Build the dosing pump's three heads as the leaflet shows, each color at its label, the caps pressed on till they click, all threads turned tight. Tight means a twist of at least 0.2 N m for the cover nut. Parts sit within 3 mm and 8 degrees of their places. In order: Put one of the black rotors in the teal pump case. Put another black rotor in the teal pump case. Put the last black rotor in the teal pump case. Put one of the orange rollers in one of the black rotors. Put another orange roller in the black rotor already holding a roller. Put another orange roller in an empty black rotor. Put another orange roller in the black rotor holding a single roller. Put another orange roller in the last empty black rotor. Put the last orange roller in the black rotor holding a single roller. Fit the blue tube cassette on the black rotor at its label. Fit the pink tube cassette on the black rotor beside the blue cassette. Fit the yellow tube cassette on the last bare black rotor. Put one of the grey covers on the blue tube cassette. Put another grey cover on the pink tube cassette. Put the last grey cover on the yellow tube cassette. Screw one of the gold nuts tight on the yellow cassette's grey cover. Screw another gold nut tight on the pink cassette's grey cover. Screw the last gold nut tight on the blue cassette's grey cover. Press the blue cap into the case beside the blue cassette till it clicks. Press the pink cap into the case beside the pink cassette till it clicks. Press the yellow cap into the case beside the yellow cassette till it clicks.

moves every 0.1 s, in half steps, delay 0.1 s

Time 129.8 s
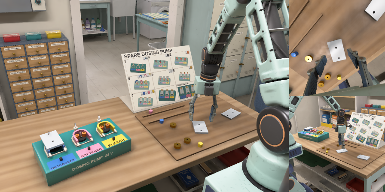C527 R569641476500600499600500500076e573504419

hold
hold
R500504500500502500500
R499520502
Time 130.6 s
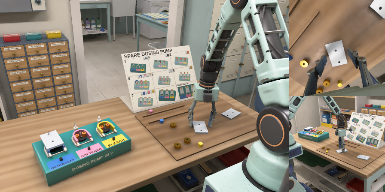C527 R569648477500600500600500499076e572508424

hold
hold
R500500500500500500471
hold
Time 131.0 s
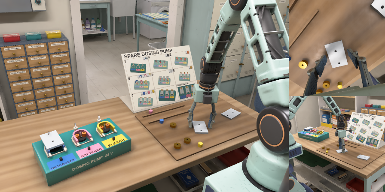C527 R569649476500600500600500499075e572509424

hold
hold
hold
hold
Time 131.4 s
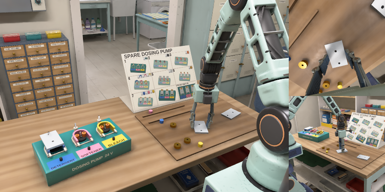C527 R569649476500600500600500499057e572509424

hold
hold
R498474499
R494446498500496500500
R473424491500474500500
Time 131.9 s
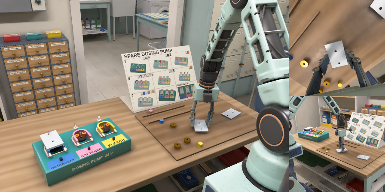C527 R568643476500600500600500500057e572505420

R446420484500450500500
R418432474500434500500
R399452468500426500500
R389468465498418499500
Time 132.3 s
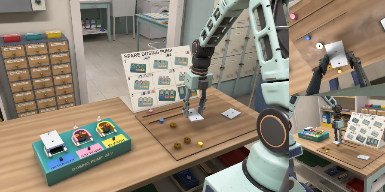C527 R552629471500600500590500544057e571498410

R387478466498414499500
R385482465499408502500
R386482463499404502500
R386480463499402502500
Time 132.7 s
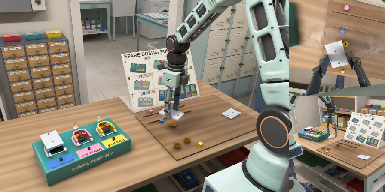C527 R527624463501600500541500591057e566498408

R385480465499398502500
R385482465499396502500
R386482463499398502500
R386482463499398502500
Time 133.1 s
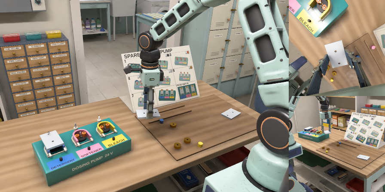C527 R502620455501600500464501593057e560502410

R388482464501398503500
R387482466501400503500
R385480465499400502500
R388482464499404502500
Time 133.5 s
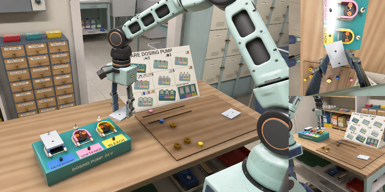C527 R477616447501600500409501542057e550510415

R386484463499408502500
R386490463501412503500
R391500467501418503500
R410520472499426502500
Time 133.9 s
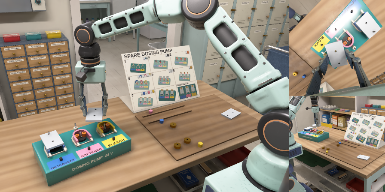C527 R453614440501600500403501477057e535523417

R433540479499434502500
R460546488501452503500
R482538496501472503500
R498518499501486503500
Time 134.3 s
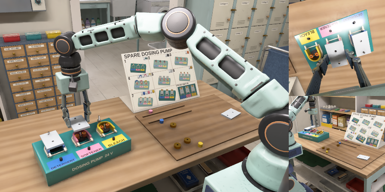C527 R443622436501600500418501443057e526533417

R502506501
hold
hold
R499504502500502500500
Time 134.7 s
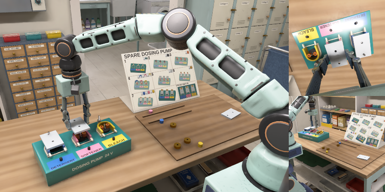C527 R443623436500600500419500441057e527533417

R501508503500504500500
R501510503
R499512502
R500514500
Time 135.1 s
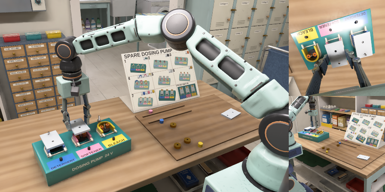C527 R443625437500600500418500443057e526534418

R500514500
R500512500
R500512500
R500512500
